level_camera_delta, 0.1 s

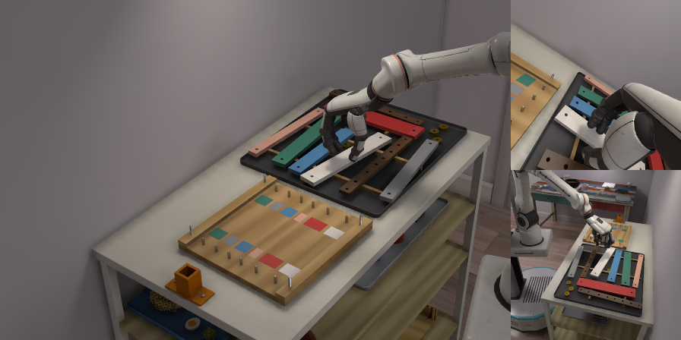R 179 1037 1631, -2 100 1, -70 -2 71, 35, tips 21 39 176, 34 95 178, 9 95 178, -14 57 94, -30 55 85. Base. Camera 1132, -2 55 83, 100 4 0

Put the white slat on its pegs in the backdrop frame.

R501500505500501500503t500497500i500503500m500503500r500500500l500500500 B500500500
